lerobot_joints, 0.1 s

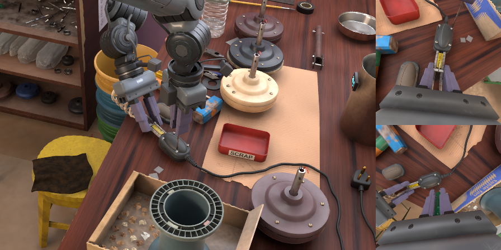R joints 103 -5 -128 76 -54 21 -52, 514 22 112, 0 0 -100, 72 -70 0, 13. L joints 68 49 -116 118 -8 -41 -93, 431 103 21, 52 -37 -77, -58 -81 0, 25. Torso joints 487. Camera 642 -720 782, -11 74 -66, 97 23 9
{"right_j1.pos": 102.9, "right_j2.pos": -5.0, "right_j3.pos": -128.0, "right_j4.pos": 76.0, "right_j5.pos": -54.4, "right_j6.pos": 21.2, "right_j7.pos": -52.3, "right_grip.pos": 13, "left_j1.pos": 67.7, "left_j2.pos": 48.6, "left_j3.pos": -115.9, "left_j4.pos": 117.7, "left_j5.pos": -7.6, "left_j6.pos": -40.9, "left_j7.pos": -92.9, "left_grip.pos": 27, "t1.pos": 487.3}

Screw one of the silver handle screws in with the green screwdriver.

{"right_j1.pos": 103.1, "right_j2.pos": -5.1, "right_j3.pos": -128.7, "right_j4.pos": 76.1, "right_j5.pos": -53.6, "right_j6.pos": 21.5, "right_j7.pos": -78.5, "right_grip.pos": 0, "left_j1.pos": 67.6, "left_j2.pos": 48.5, "left_j3.pos": -115.9, "left_j4.pos": 117.4, "left_j5.pos": -7.3, "left_j6.pos": -40.7, "left_j7.pos": -93.2, "left_grip.pos": 0, "t1.pos": 488.4}
